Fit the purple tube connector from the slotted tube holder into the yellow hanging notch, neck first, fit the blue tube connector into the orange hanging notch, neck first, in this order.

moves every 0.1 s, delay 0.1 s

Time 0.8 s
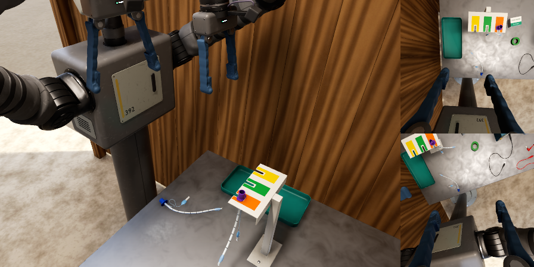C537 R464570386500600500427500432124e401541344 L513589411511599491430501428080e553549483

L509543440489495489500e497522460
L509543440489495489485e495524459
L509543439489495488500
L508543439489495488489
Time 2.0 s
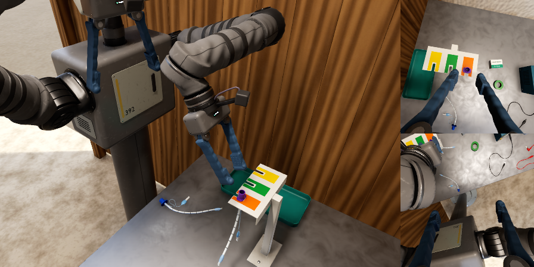C537 R464570386500600500427500432124e401541344 L520620368540587470440500420040e546565453

hold
hold
L501502499
L503506498
L506512495e503511497
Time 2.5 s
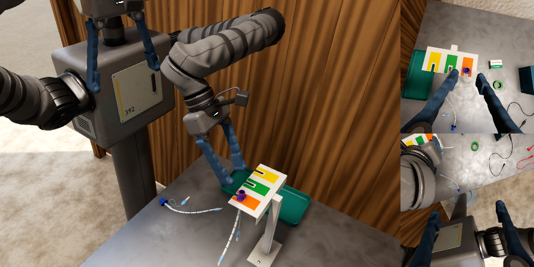C537 R463570386500600500427500432124e401541344 L520620368540586470440500420040e546565453

L509517494e504515496
L510521492
L511522492
L510520493
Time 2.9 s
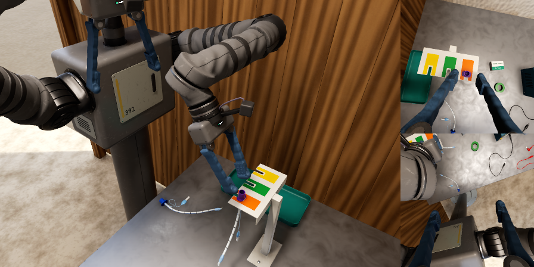C537 R464570386500600500427500432124e401541344 L522626366540587470440500420040e547569452

L509517494
L506512496
L504508497
hold
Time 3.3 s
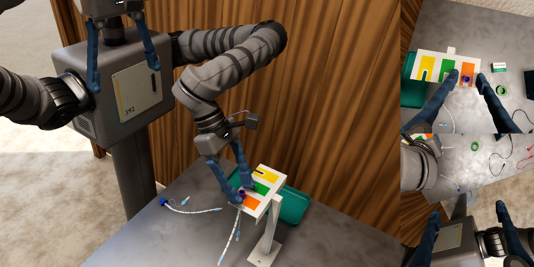C537 R464570386500600500427500432124e401541344 L525631364540587470440500420040e548573451

L501502499
hold
L500501500500500500460
hold
L500500500
